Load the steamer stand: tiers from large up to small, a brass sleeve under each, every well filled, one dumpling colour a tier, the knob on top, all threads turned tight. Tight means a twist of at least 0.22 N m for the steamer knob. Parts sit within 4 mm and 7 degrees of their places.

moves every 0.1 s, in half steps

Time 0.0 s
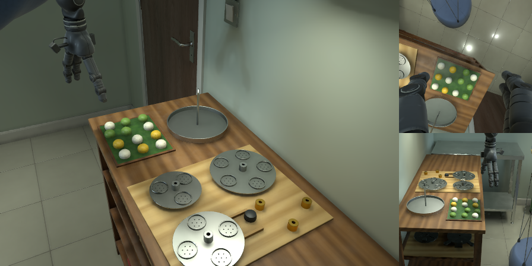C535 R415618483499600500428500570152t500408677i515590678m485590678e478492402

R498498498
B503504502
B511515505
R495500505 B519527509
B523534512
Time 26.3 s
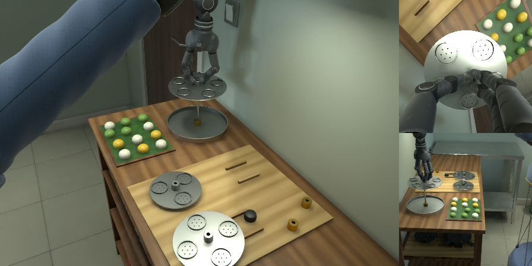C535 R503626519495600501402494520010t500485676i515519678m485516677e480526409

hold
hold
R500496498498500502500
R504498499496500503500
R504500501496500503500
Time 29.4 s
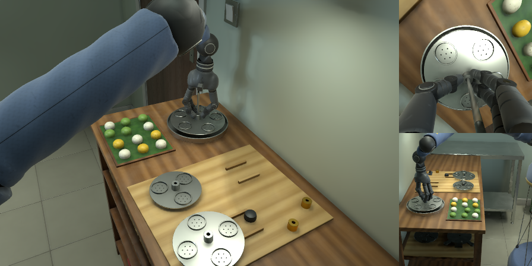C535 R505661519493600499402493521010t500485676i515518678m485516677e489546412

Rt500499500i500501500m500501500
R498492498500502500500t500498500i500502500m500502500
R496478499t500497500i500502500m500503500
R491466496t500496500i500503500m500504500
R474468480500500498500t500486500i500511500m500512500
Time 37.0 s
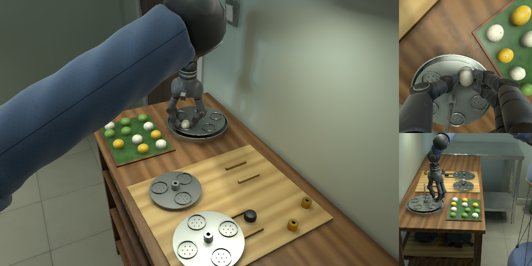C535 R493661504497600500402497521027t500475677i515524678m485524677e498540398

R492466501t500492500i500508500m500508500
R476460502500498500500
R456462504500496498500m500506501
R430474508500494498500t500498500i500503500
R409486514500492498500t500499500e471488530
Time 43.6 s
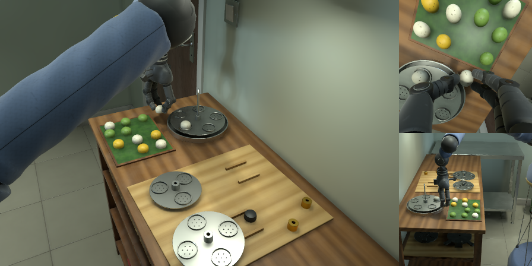C535 R469657523498600500425499566023t500477676i515523678m485522677e483544417

R571492577504500499500e449530558
R577492567
R585492556
R585492534
R582496502502502498500
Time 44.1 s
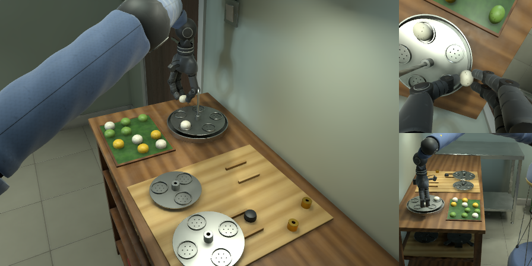C535 R491655540497600501425497566023t500477676i515523678m485522677e470552431

R570502483
R553514478502500500500
R530524485
R511526492502500498500
R498518498
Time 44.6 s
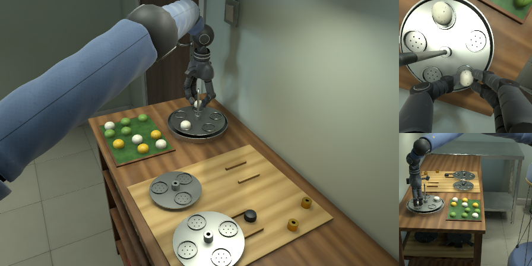C535 R504660537497600502426497567023t500477676i515522678m485522677e475556428

hold
R496498499
hold
hold
hold
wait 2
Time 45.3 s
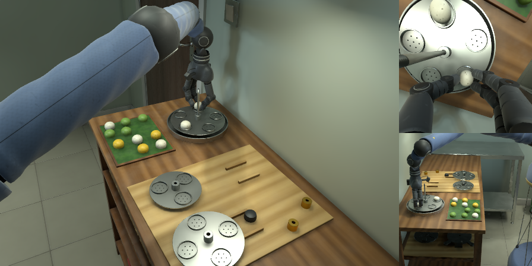C535 R504661537498600502426497567023t500477676i515522678m485522677e476556428

R498500498500498500500t500503499i500497499m500498499
R500504498t500499500i500499500m500499500
Rt500498500i500502500m500502500
R498496498500502500500t500497500i500503500m500503500
R496478499t500497500i500505500m500505500
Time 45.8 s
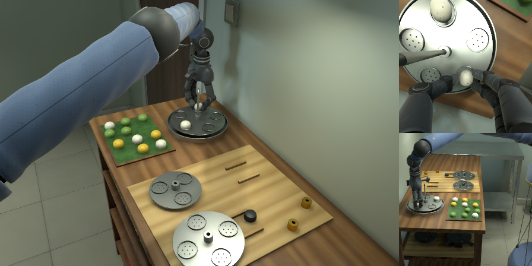C535 R504662537497600502425497567027t500475676i515524678m485524677e476557428

R494462501t500493500i500508500m500508500
R483454509t500493500e465486522
R469458520500498500500i500505500
R450474529
R436494528498496498500m500502500
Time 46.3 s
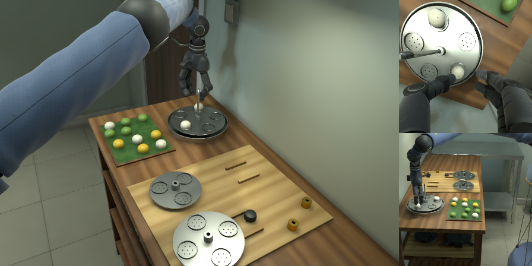C535 R498652541497600503425496566042t500467676i515532678m485531677e469552431

R420504506
R403504483500496498500t500499500
R404500460500496500500
R402502451500496500500e533476468
R404504450498496500500e527480469
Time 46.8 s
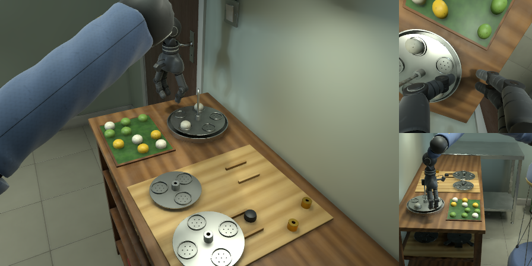C535 R474654536499600502423498563044t500466676i515532678m485533677e474546425

R402506451498496500500e522488476
R404506450498496502500e521494480
R405506448498496502500e516494485
R405504448498496500500e508492488
R403504448498496500500e491472494
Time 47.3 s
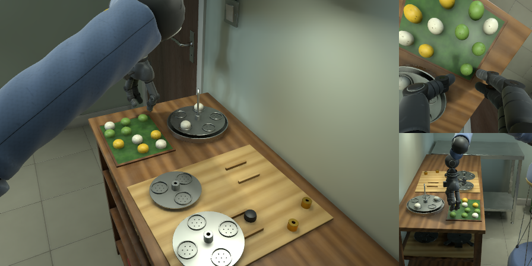C535 R448655522500600501420499560044t500466676i515532678m485533677e479541419

R404504450498496500500e485470497
R404504450498496500500e490486502
R412508453498496500500e495502505
R424512459498496502500e497508507
R446518471
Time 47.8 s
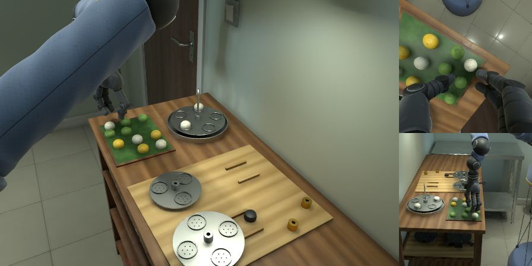C535 R425658508501600501418500557044t500466676i515532678m485533677e477536418

R471520485498498500500
R487514496
hold
hold
hold
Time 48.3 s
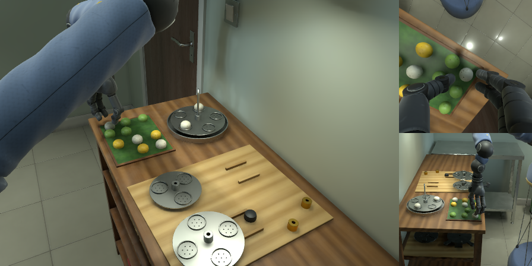C535 R421661507500600500418500557044t500466676i515532678m485533677e476538420

hold
hold
hold
R498506500t500504500i500496500m500496500
R498516500
R498524500
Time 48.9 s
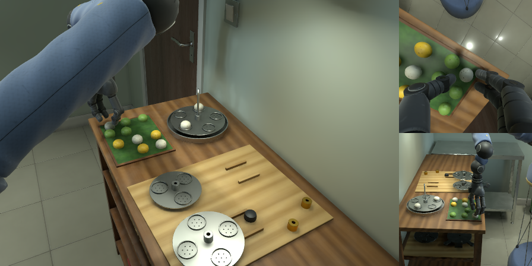C535 R421663507500600500418500557039t500469676i515530678m485530677e476539420

R498526500t500501500m500499500
R498520500t500504499i500496499m500497500
R498512500t500500501i500499500m500500501
Rt500503500i500497500m500498500
Rt500499501i500501501m500500501
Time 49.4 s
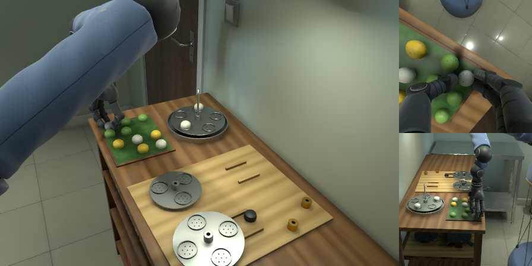C535 R421668507500600500418500557034t500471676i515527678m485528678e477542421

hold
hold
Rt500504500i500495500m500496500
Rt500505500m500494500
Rt500505500i500494500m500494500
Rt500500499i500499500m500498500
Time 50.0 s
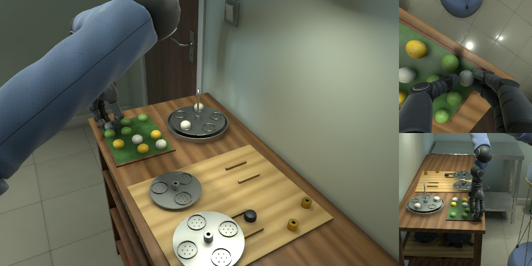C535 R421668507500600500418500557028t500474677i515524679m485524679e477542421

Rt500503499i500497499m500498499
Rt500506498i500495498m500496498
Rt500509498i500494498m500495498
Rm500495498
R498496500m500495498
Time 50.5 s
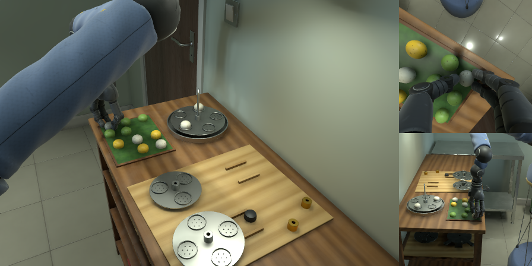C535 R421668507500600500418500557025t500476676i515523678m485524678e477542421

R498482500i500494498m500494498
R504466501500502500500
R526456508500506500500m500495499e505478485
R551456513500510502500e511480480
R573466520500514502500
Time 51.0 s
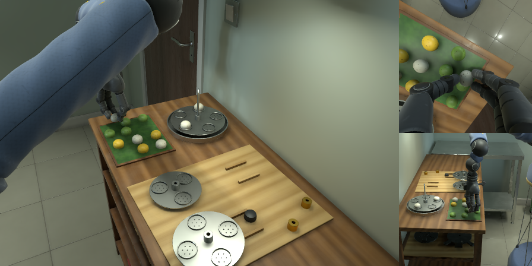C535 R430659509499600500421499561024t500476676i515522678m485523678e478537418

R589478523502516500500
R596486525502516500500
R596490525502516500500
R596492525500518500500e515510491
R596492525500518500500e509510496
